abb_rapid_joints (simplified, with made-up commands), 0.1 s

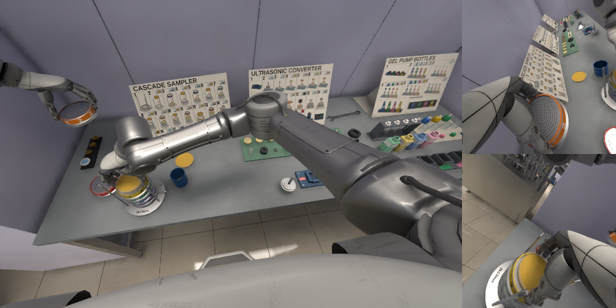R joints 75 6 -83 95 58 -49 24, 455 297 952, 0 1 -100, 6 100 1, 79, tips 10 0 134, 26 94 136, 7 96 135, -11 90 131. L joints 45 57 -12 80 89 -90 -43, 687 447 1081, 0 0 -100, -49 87 -1, 97, tips 9 11 133, 25 -102 135, 6 -103 135, -11 -98 131. Torso joints 794. Base. Camera 129 -8 1483, 58 -10 -81, -16 -99 0
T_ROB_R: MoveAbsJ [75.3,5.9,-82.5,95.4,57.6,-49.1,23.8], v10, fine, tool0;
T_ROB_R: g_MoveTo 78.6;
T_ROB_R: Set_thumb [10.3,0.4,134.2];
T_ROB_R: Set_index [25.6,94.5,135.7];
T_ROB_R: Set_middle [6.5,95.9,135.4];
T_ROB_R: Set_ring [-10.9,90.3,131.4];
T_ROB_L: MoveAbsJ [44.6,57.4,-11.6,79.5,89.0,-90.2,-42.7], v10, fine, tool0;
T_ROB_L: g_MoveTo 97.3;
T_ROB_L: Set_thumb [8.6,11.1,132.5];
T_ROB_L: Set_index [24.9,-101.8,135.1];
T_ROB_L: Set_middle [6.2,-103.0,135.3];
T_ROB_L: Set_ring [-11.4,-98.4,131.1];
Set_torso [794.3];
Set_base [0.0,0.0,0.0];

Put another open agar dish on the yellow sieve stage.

T_ROB_R: MoveAbsJ [75.0,5.9,-82.7,95.4,57.2,-48.9,23.8], v30, fine, tool0;
T_ROB_R: g_MoveTo 63.4;
T_ROB_R: Set_thumb [8.3,23.4,134.2];
T_ROB_R: Set_index [23.5,81.8,134.8];
T_ROB_R: Set_middle [6.9,86.9,134.4];
T_ROB_R: Set_ring [-10.3,88.3,131.4];
T_ROB_L: g_MoveTo 82.5;
T_ROB_L: Set_thumb [8.6,-21.9,136.5];
T_ROB_L: Set_index [22.5,-80.8,135.2];
T_ROB_L: Set_middle [6.1,-89.5,134.9];
T_ROB_L: Set_ring [-10.6,-94.6,131.1];
Set_base [0.0,-0.1,0.0];
